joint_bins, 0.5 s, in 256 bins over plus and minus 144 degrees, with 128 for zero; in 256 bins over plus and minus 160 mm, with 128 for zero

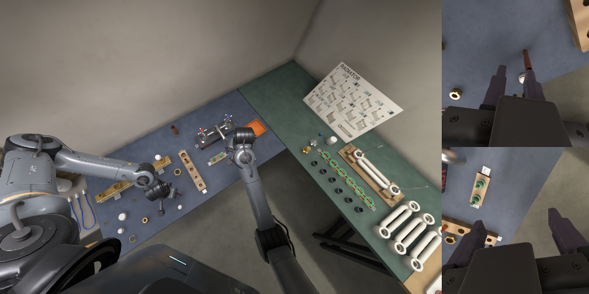R joints 19 -9 -37 84 17 -106 22, 462 32 232, 0 0 -100, 0 -100 0, 94. L joints 42 66 -106 123 -40 -45 143, 173 282 114, 0 0 -100, 25 -97 1, 28. Torso joints 637. Base. Head 22 69. Camera 212 21 944, 34 14 -93, 37 -93 0

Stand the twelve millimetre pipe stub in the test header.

128 128 128 128 128 128 128 255 129 125 129 127 125 127 128 77 128 128 128 128 128 128
